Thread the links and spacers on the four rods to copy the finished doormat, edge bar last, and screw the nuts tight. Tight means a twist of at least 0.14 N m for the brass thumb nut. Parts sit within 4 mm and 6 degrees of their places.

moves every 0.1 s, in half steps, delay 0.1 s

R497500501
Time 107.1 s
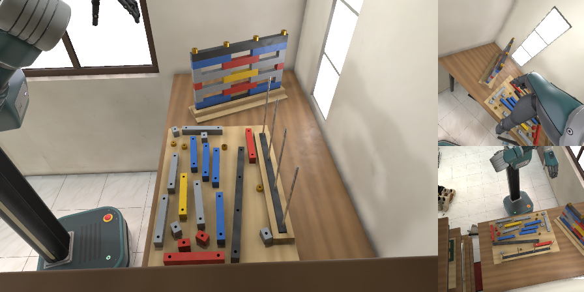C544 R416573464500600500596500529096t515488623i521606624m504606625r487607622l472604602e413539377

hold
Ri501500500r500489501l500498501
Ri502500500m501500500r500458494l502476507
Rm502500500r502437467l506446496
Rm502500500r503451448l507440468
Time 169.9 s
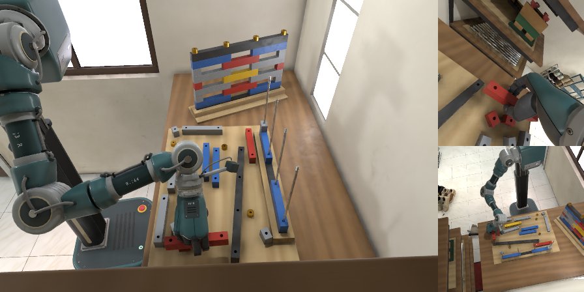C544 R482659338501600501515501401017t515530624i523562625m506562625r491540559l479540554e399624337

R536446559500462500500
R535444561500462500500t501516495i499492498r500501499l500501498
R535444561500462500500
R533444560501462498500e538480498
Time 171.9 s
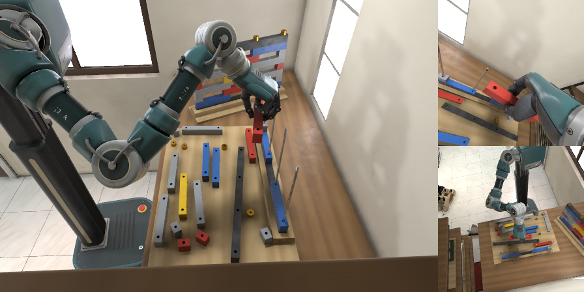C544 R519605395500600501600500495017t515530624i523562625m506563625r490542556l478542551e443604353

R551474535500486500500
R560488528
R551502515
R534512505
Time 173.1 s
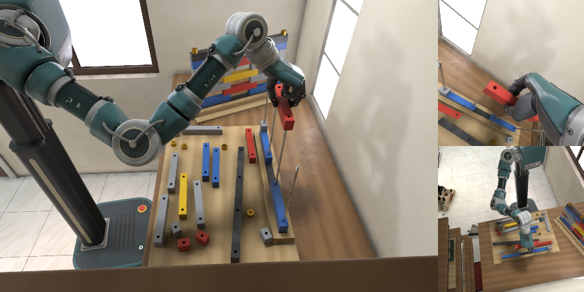C544 R533605402501600500600499504017t515530624i523562625m506563625r490542556l478542551e449601361

R496514503
R496516503
R497516501
R497514501
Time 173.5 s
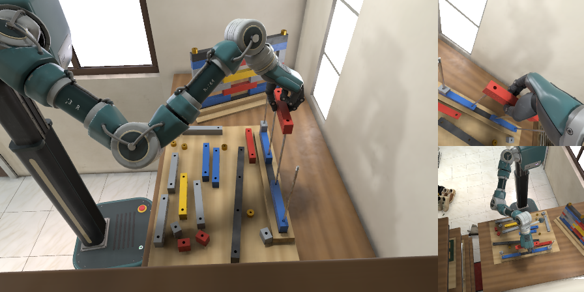C544 R533609402501600500600499504017t515530624i523562625m506563625r490542556l478542551e448602360

R497508501
hold
hold
R496516503
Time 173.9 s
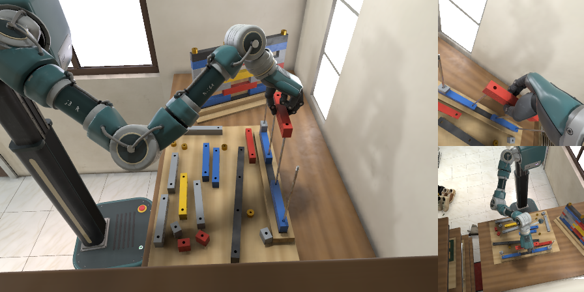C544 R533610402501600500600499504017t515530624i523562625m506563625r490542556l478542551e448603360

R496536503
R497560501e481522489
R497574501
R497586501
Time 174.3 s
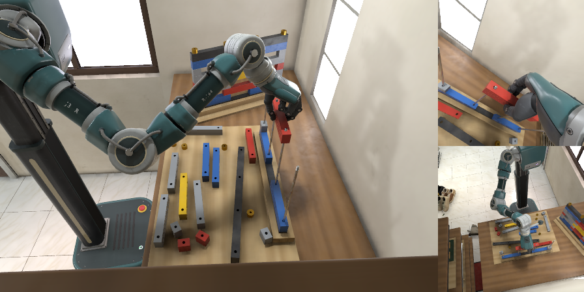C544 R533619402501600500600499504017t515530624i523562625m506563625r490542556l478542551e444607359

R496588503
R498588504
R496590503
R496590503
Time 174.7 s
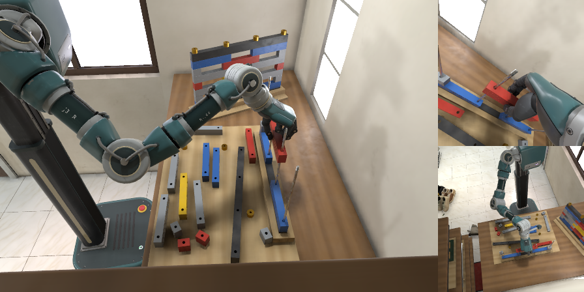C544 R533638402501600500600499504017t515530624i523562625m506563625r490542556l478542551e439614359

R497586501
R499576502
R497564501
R496544503
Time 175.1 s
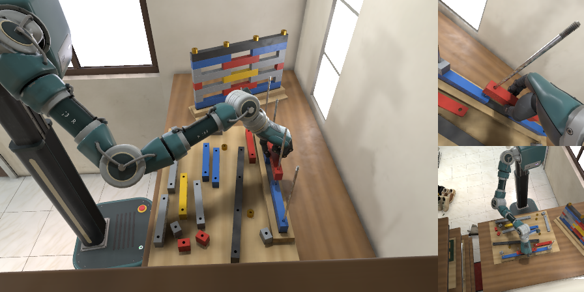C544 R534655402501600500600499504017t515530624i523562625m506563625r490542556l478542551e435619361

R497528501t500512497i500493498m500495498r500501500
R497514501t500504499i500498499m500498499r500501500
R497506501t500499500i500501500m500501500r500499500
Rt500499500i499502500m500501500r500499500
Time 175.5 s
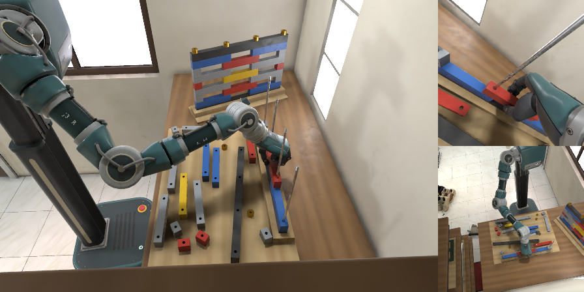C544 R533661402501600500600499504018t515529624i524563625m506563625r490543556l478542551e434620362

Rt500499500i499502500m500502500
Rt500498500i500502500m500502500
Rt500494500i500506500m500506500r500500501l500499501
Rr500499502l501497503
Rt501497500i500504500r500499506l500499504
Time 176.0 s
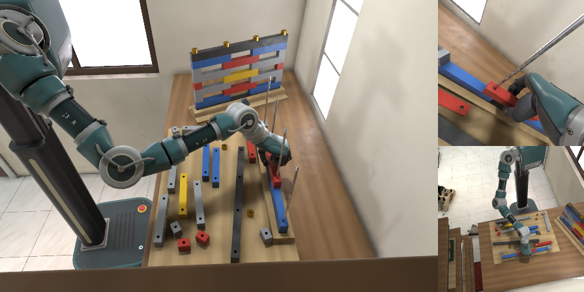C544 R533661402501600500600499504029t514525624i523568625m506568625r490542557l478541551e434620362

Rr500499504l500499503
R498488504l501499505
R497468505r500500502l501499504
R481450505499500502500l501500504
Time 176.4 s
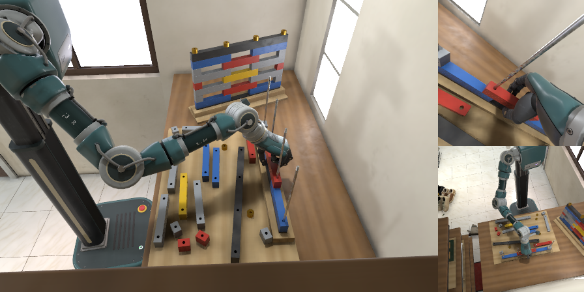C544 R533660402501600500600499504033t515523624i523571625m506570625r490541561l479539557e435620362

R452448503r500500502l500500502
R422458496r500500502e467502452
R401470484
R403480465501508503500t500495500i501505500m500505500r500500502
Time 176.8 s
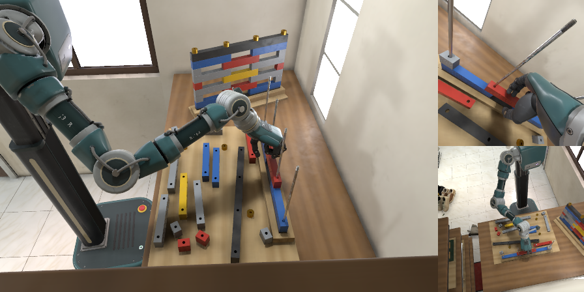C544 R523651402501600500600499504033t515523624i523571625m506570625r490541564l479539559e428620353

R420484447501520503500
R438484429502532501500i500504500m500504500
R445482413500536500500
R447480402499538502500
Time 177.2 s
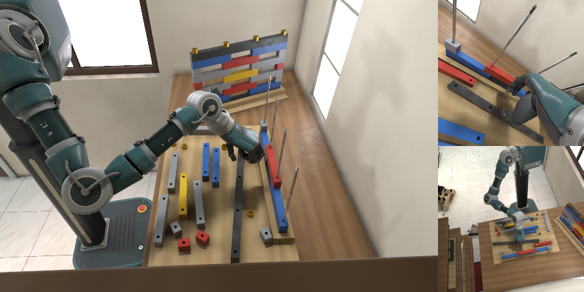C544 R507647390501600501599499488042t515518624i524576625m506575625r490541566l479539559e417620341

R447478398499538502500
R449480399499538502500
R453482399500538500500
R466488404500538500500e457472458
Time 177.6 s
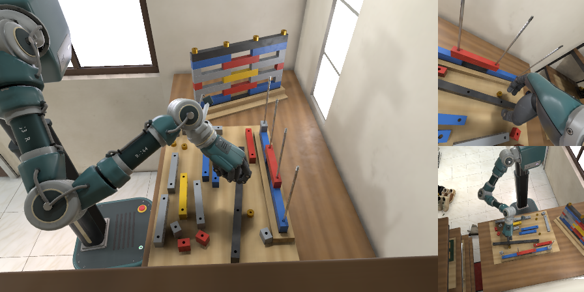C544 R497643369501600501593500462042t515518624i523576625m506576625r490541566l479539559e405616331

R482496412499540502500
R504506422499540502500
R525518434499540502500
R545528443500540500500
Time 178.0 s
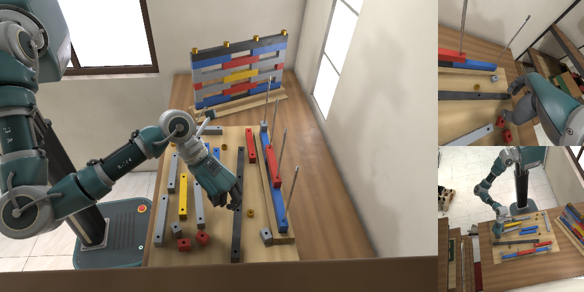C544 R495643351500600501578501438042t515518624i523576625m506576625r490541566l479539559e403614329

R561538451498540499500
R573544458498540499500
R580546462498538499500
R578546466498538499500
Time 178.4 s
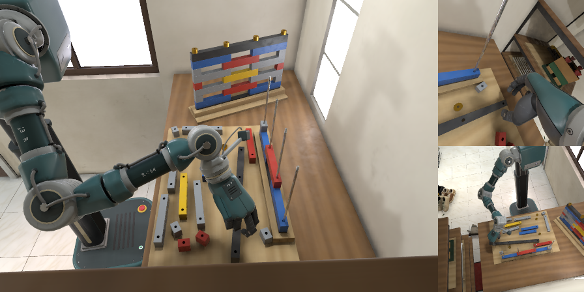C544 R508652341500600502558501418042t515518624i523576625m506576625r490541566l479539559e416618339

R574544470498540499500
R560540494499534497500
R539538533497520496500
R516532557496508498500
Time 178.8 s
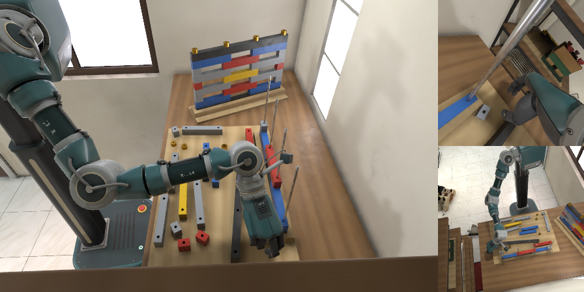C544 R523661337500600502535502406043t515518624i523576625m506576625r490541566l479539559e430618352

R501522560498502499500
R495510543
R495504522
hold
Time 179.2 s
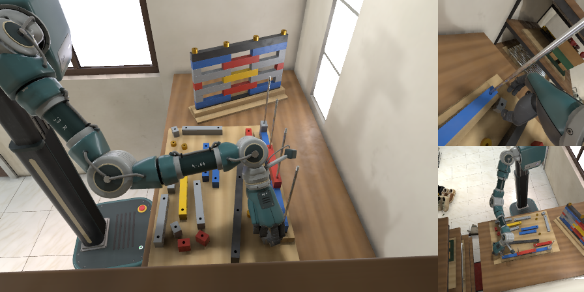C544 R523665347501600501534501406043t515518624i523576625m506576625r490541566l479539559e431620357

hold
hold
R497512501
R497528501
R497540501
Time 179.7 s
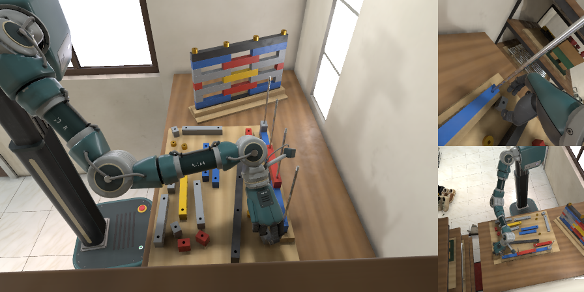C544 R524667347501600501534501406043t515518624i523576625m506576625r490541566l479539559e431621357

R497540501t500504500i500497500m500498500e501502503
R496532503t500506500i500495500m500495500
R497522501i500495500
Rt500504500i500495500m500495500
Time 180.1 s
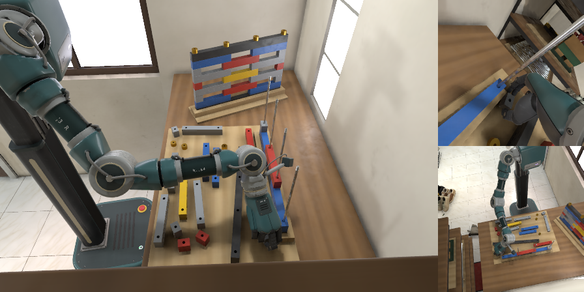C544 R524675347501600501534501406035t515522624i523572625m506572625r490541566l479539559e431622358

Rt500503500i500495500m500495500
Rt500503500i500495500m500495500
Rt500502500i500498500m500499500
R496496503t500509498i500496499m500497499r500500499l500501499
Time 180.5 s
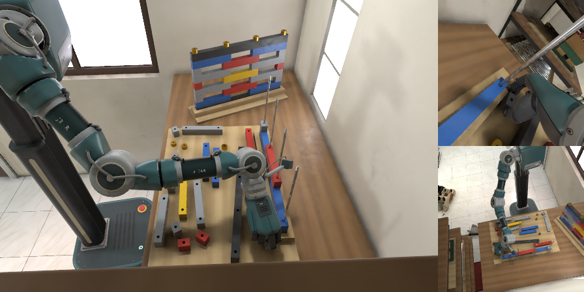C544 R524676347501600501534501406030t515524625i524568626m506568626r490541566l479539559e431622358

R496482503t501516496i499493498m500495498r500500497l501500497
R497462501t501517495i499492497m500493497l501500497
R496448495500504500500t502517496i499490498m499491497r500500497l501500497
R493444487500510500500t501514496i499491498m499492497r499500497l501500497
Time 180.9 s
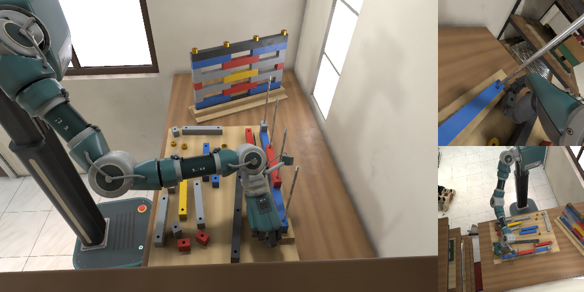C544 R523670347501600501533501406027t515526624i524568625m506568625r491540562l479539556e431621357

R490460476500520500500t501511498i499493499m500493498
R487484470500528500500m500494498r500500497l500500498
R485504469500530500500t501512497l500500498
R488518473498528499500r500501497l500501498
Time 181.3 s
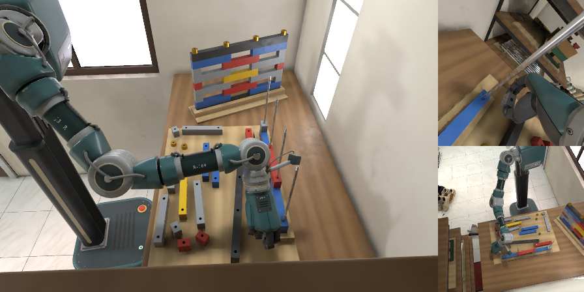C544 R521665341501600501516501401028t515525624i523567626m506568625r490540559l479539553e432619356

R491534484
R494546494500506500500
R496542500r500501499l500501499
R497528501t501510498i500495499m500496499
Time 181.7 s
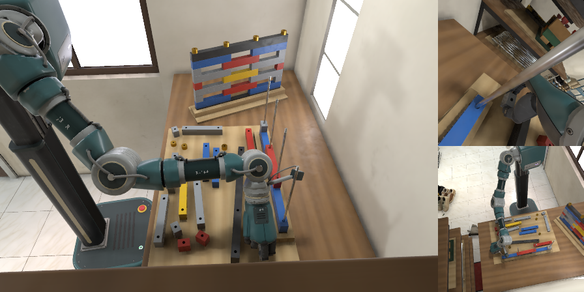C544 R520674339501600501509501400027t515525624i523568626m506568625r490541557l479540552e433620359

R497512501t500503500i500498500m500499500
R497504501t500499500i500501500m500501500r500499501l500499501
Rt500499500i500501500m500501500
Rt500499500i500502500m500502500
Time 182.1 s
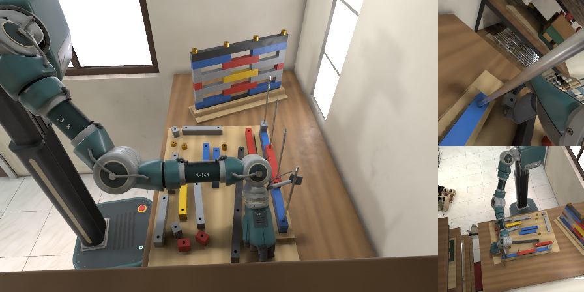C544 R520676338501600501509501400031t515523624i524569626m506569625r490541558l478540552e433620360

Rt500498500i500503500m500502500
Rt500494500i500507500m500505500r500500501l501500501
Rm500506500r500500502l500500502
Rr500501504l500499505
R496492503r500500504
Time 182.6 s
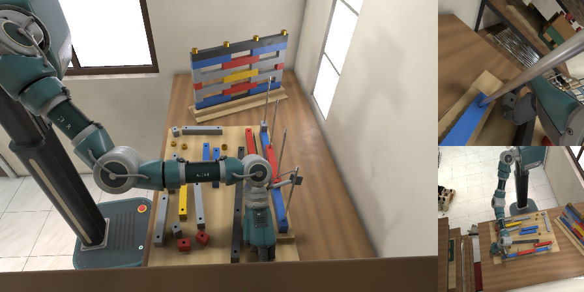C544 R521676338501600501509501400042t515518624i524576626m506575626r490541559l478540554e433620360

R496474503r500500504l501500504
R497456501500498500500t500505500i500495499m500496500r500499504l501500503
R497450501501490498500i500496499m500498499
R497458501505478496500t501510499i500494499m500496499r499500500l500500499
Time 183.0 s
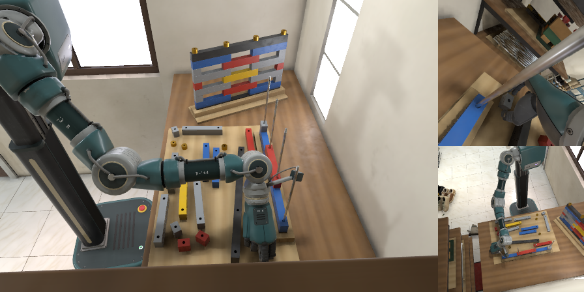C544 R521670338501600501510501400039t515520625i524573625m506574626r491540565l479539559e432620357

R496474500507468495500t500501500i500499500m500499500r499500501l500500501
R496486498508464493500t500506499i500497500m500496500r500500499l500500499e465500456
R498492499509462491500t500498500i500500501m500498500r500500501l500500501
R497494501509462491500m500499500
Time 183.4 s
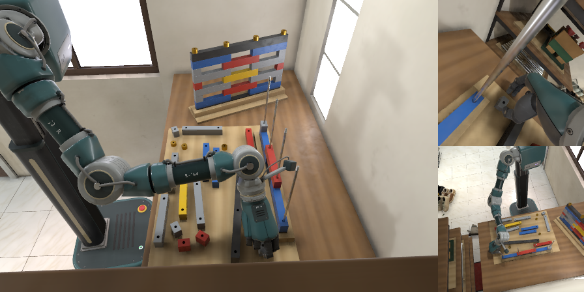C544 R520665338505600506532505405029t515526624i524570625m506571625r490540565l479539559e425620349

R497494501509462491500i500501500
R497494501509462491500
R496494498508460493500
R498496499508460493500
